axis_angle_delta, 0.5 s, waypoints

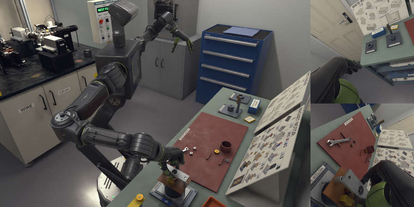R 354 -528 129, 33 -14 -93, 44 90 2, 15, tips 16 27 124, 15 68 125, 7 45 63, -10 43 56, -22 42 51. L 333 302 306, 0 0 -100, -100 0 0, 96, tips 15 12 123, 21 -106 124, 4 -106 125, -13 -107 122, -28 -104 102. Base. Camera 376 -1083 775, -13 84 -53, 99 15 -1

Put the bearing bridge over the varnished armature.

right position: 0.0 0.0 -1.2; gripper: 0.0; thumb: 0.2 1.9 -0.5; index: 0.2 -1.8 -0.5; middle: 0.0 0.0 0.0; ring: 0.0 -0.1 0.0; little: 0.1 -0.1 0.0
left position: 0.0 0.0 0.0; thumb: 0.0 0.0 0.0
base: 0.0 0.0 0.0
